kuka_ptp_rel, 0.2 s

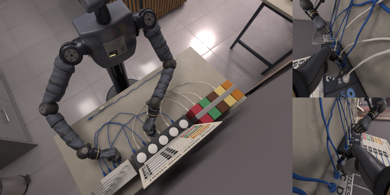R joints 35 54 -50 74 -56 39 40, 619 -316 915, 77 10 -63, -13 99 0, 2, tips 17 35 124, 16 60 125, 7 45 63, -10 43 56, -22 41 51. L joints 36 15 -57 89 24 -43 -44, 592 -46 917, 71 4 -70, -6 100 0, 3, tips 16 -34 124, 16 -60 126, 7 -45 64, -10 -43 57, -22 -41 52. Torso joints 798. Base. Camera 718 -151 1937, -34 18 -92, 52 85 -2

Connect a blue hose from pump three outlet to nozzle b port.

R: PTP_REL {A1 1.14, A2 -1.21, A3 -0.16, A4 -2.13, A5 -0.20, A6 1.00, A7 -0.35}
R: GRIP(0.0)
R: SET_thumb({thumb_x 2.5, thumb_y 14.7, thumb_z -9.5})
R: SET_index({index_x 3.8, index_y -14.4, index_z -10.1})
L: PTP_REL {A1 0.84, A2 -0.04, A3 -0.17, A4 -1.62, A5 1.32, A6 0.98, A7 -0.83}
L: GRIP(0.0)
L: SET_thumb({thumb_x 2.0, thumb_y -16.0, thumb_z -8.0})
L: SET_index({index_x 3.5, index_y 14.9, index_z -8.5})
